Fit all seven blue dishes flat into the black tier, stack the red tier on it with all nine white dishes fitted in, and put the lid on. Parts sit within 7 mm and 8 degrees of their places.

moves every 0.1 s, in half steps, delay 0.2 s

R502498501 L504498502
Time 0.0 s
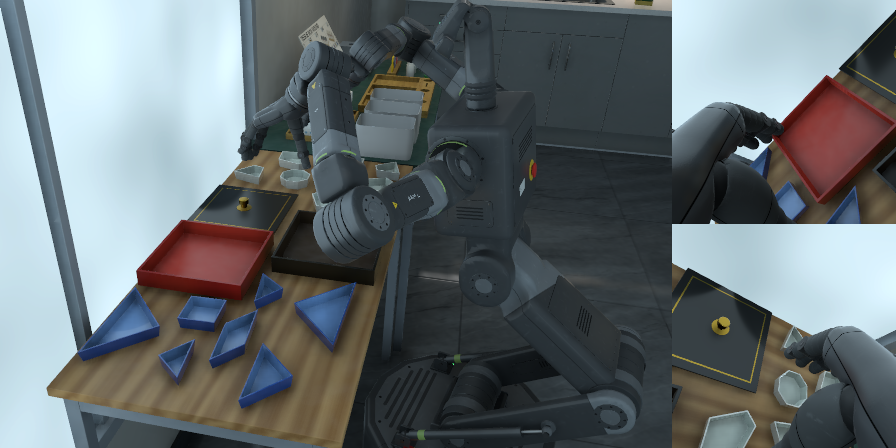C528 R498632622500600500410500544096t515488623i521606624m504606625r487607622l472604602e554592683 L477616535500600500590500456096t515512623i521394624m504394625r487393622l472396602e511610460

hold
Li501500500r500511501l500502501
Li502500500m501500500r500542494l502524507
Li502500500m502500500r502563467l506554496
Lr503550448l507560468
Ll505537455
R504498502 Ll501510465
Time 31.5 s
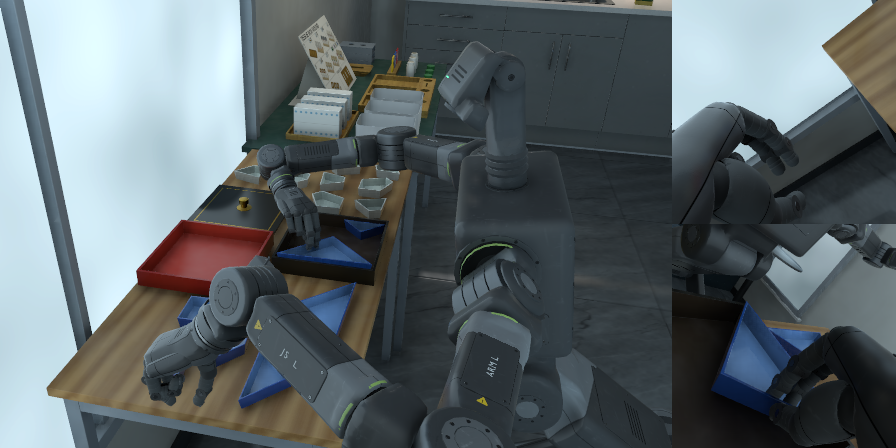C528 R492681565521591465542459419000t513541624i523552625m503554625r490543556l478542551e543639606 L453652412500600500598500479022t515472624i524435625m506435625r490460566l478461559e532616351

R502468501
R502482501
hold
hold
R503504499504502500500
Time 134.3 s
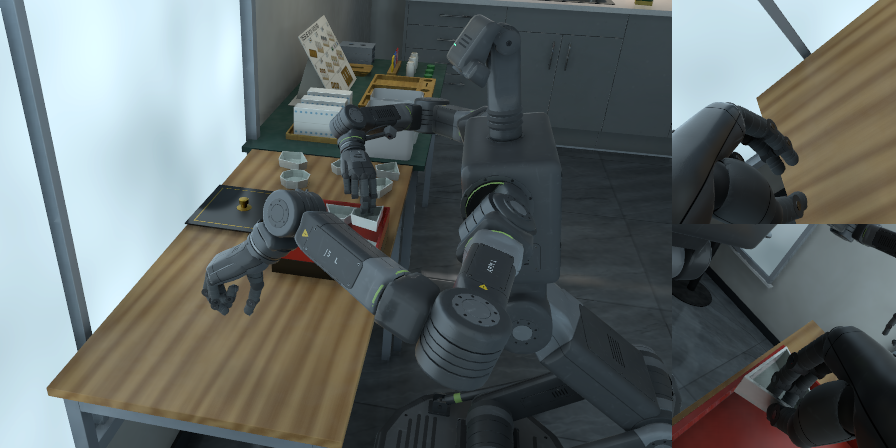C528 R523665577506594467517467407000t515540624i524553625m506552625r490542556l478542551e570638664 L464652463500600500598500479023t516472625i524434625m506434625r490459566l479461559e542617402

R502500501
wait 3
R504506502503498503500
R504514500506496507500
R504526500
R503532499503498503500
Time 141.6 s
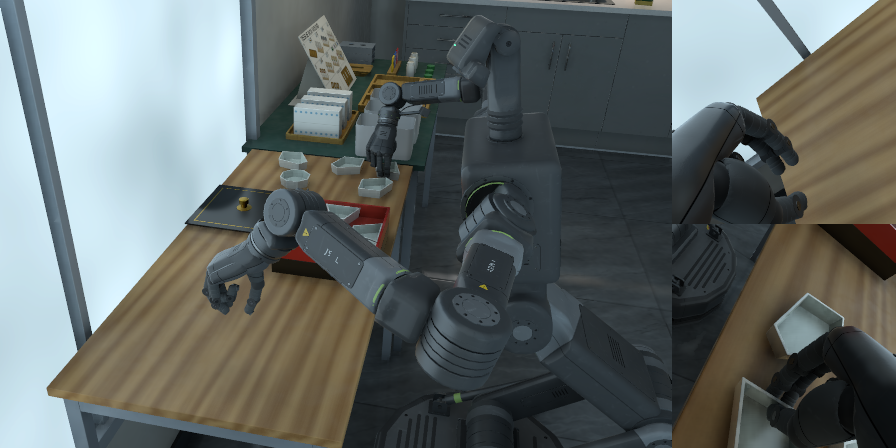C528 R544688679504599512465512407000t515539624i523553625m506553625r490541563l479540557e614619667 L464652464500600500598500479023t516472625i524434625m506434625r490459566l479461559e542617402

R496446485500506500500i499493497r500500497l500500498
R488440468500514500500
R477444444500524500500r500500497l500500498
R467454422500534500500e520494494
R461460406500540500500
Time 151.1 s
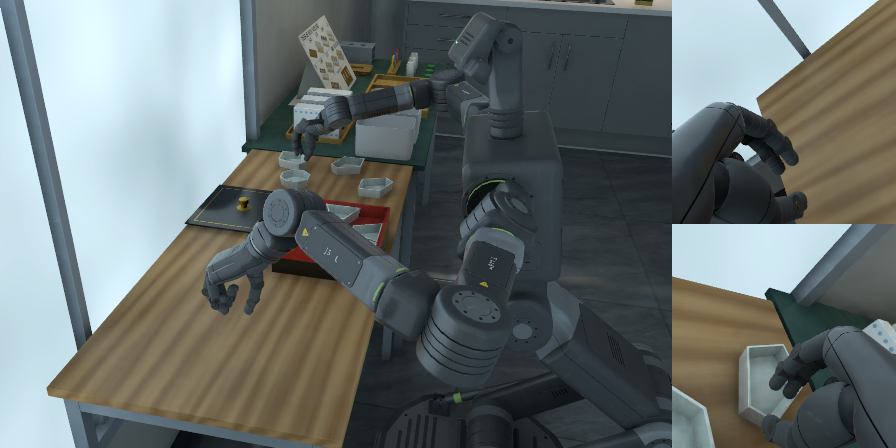C528 R482680692487598516440479577022t515529624i524565625m506565625r490540566l479539559e581622668 L464652464500600500598500479023t516472625i524434625m506434625r490459566l479461559e543616402

hold
R501496498
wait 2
R501510498t500505500i500495500m500495500
R501522498
R501532498i500494500m500495500e489502500
R502530501t500504500i500494500m500495500
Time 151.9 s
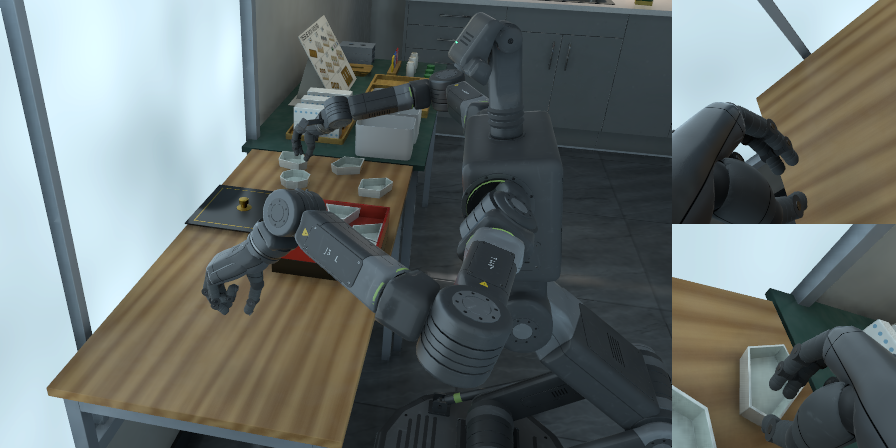C528 R482680691487598516440479577020t515529624i524564626m506564625r490540566l479539559e581622668 L464652464500600500598500479023t516472625i524434625m506434625r490459566l479461559e543616402

R502522501t500504500i500494500m500495500
R503514499t500504500i500494500m500495500
Rt499504500i500494500m500495500
Rt499504500m500495500
R500498500t500501500m500498500
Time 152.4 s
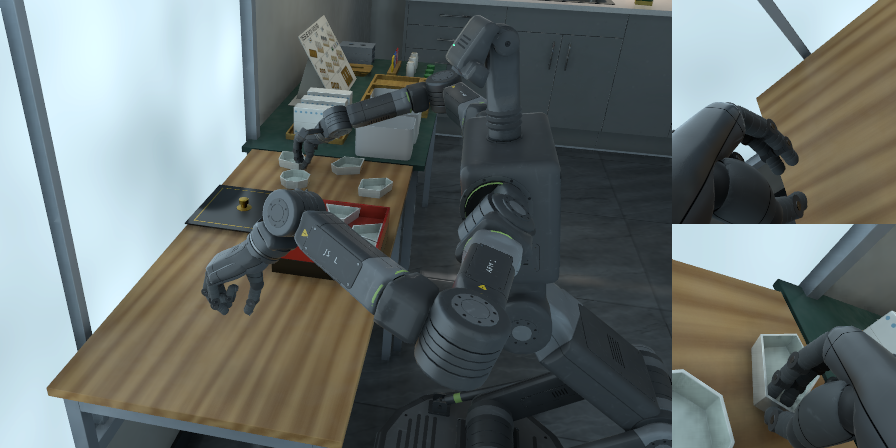C528 R482687691487598516440479577004t516537624i524555626m506556625r490540566l479539559e580623668 L464652464500600500598500479023t516472625i524434625m506434625r490459566l479461559e542617402

Rt501506498i498495498m500498499
Rt502513495i498492497m499495497r500500497l501501498
Rt502518493i497491496m499494496
Rm499494496r500500497l501500497
R502486496t502517493i497490496m500493496r500500497l500500498
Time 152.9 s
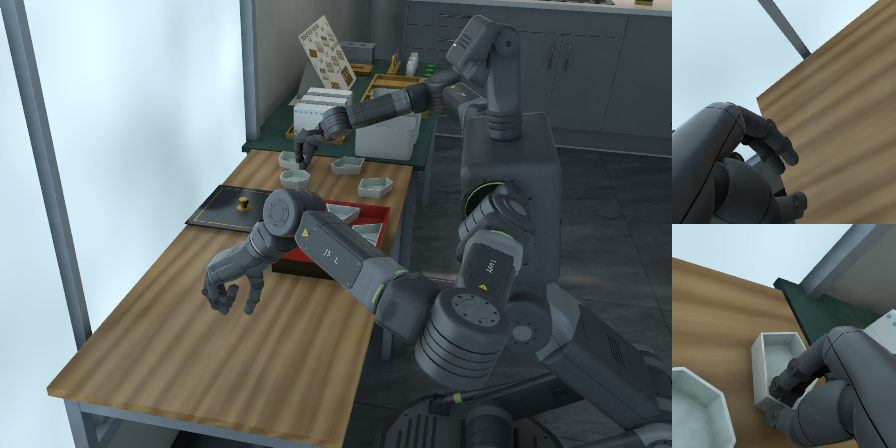C528 R482688691487598516440479577000t515538624i524552626m506553625r490540565l479539559e580623668 L464652464500600500598500479023t516472625i524434625m506434625r490459566l479461559e542617402

R503466493502500501500r500500497l500500498
R504442482r500500497l500500498
R508422468502502501500
R510422449502502501500t502516494m498492496r500501497l500501498
R513434427502502501500
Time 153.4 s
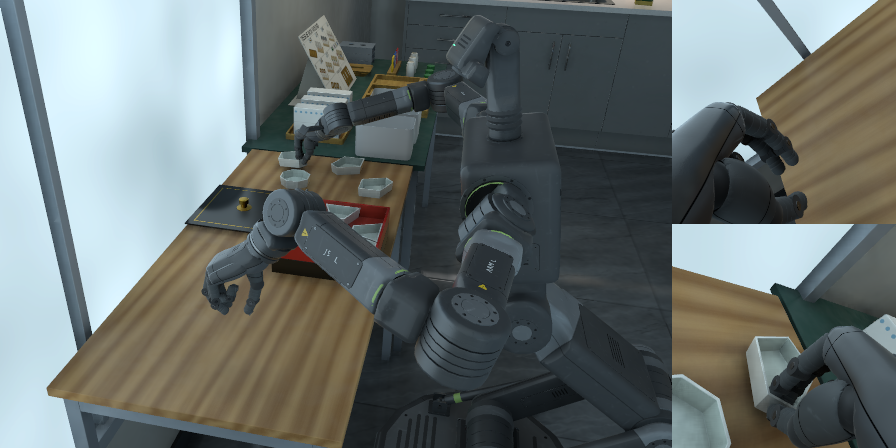C528 R482683690487598516440479577000t515540624i524552626m507553625r491540560l479540555e581622669 L464652464500600500598500479023t516472625i524434625m506434625r490459566l479461559e542617402

R517456409504502502500l500501498
R519464395504502502500e490486498
R519468386505502504500r499501499l500501498e480484495
R520470382503502503500e465484491
R521474380504504502500e454486490
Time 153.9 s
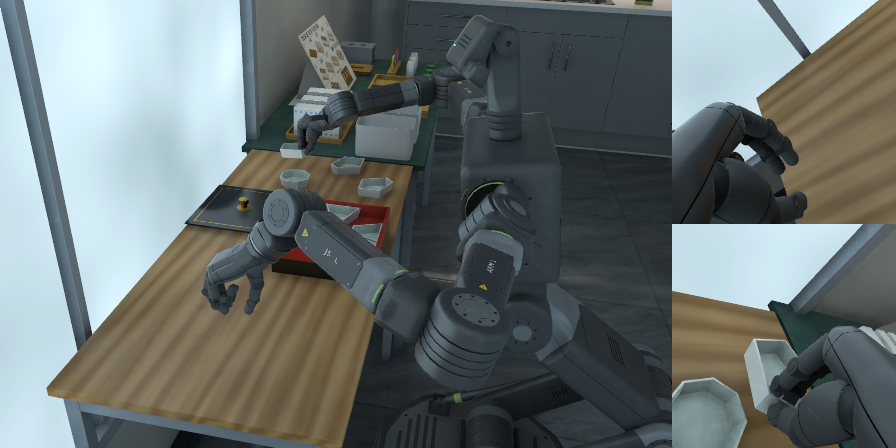C528 R485669673486597519441476577000t515540624i524552626m505553625r491541557l478541552e582619669 L464652464500600500598500479023t516472625i524434625m506434625r490459566l479461559e542617402

R521476380504504502500m500491496r500502499e441484484
R519478379505504502500
R519478379
R522482378504502502500
R520484377504502502500e403480456
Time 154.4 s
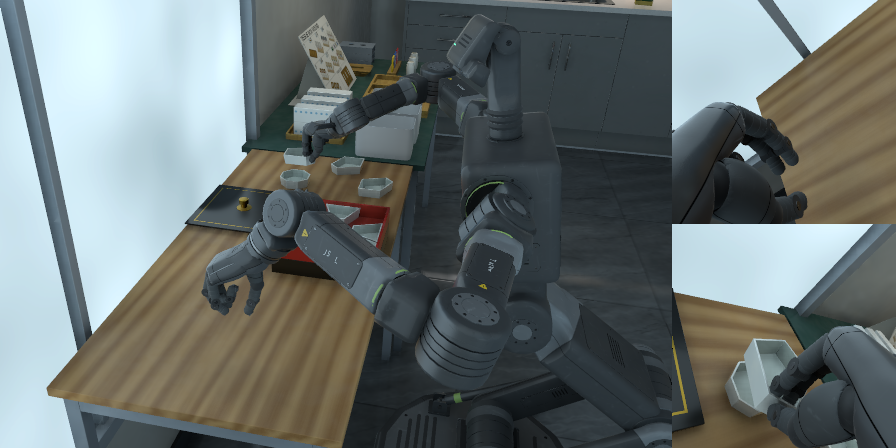C528 R489663645483596523444472578000t515540624i524552626m506553625r490543556l478542551e572615666 L464652464500600500598500479023t516472625i524434625m506434625r490459566l479461559e542616402

R520490377504502502500e393462436
R520496377504504502500e389444421
R520502377505504504500e390432404
R521510380e394432384
R520514382504502502500e403436375
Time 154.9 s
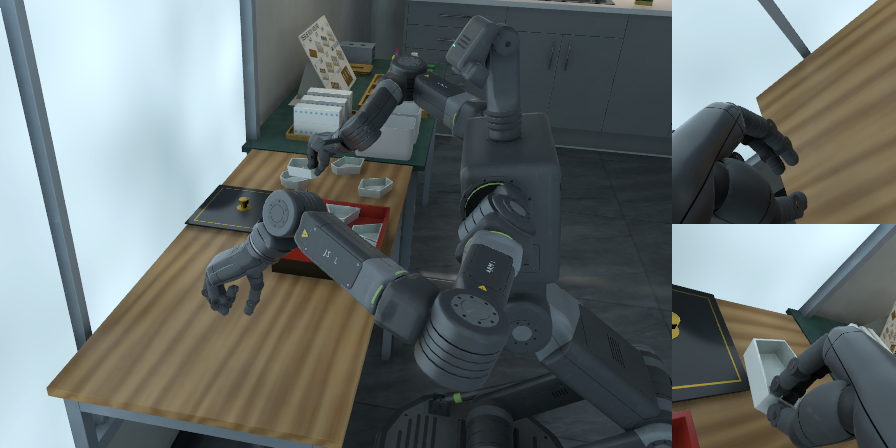C528 R494660617482595526446468578000t515540624i524552626m506553625r490543556l478542551e549609655 L464652464500600500598500479023t516472625i524434625m506434625r490459566l479461559e542617402

R521518385504504502500e410452363
R518516401504504502500e430462372
R516512420504502502500e450478396
R511510450e471490432
R506504476e487496466
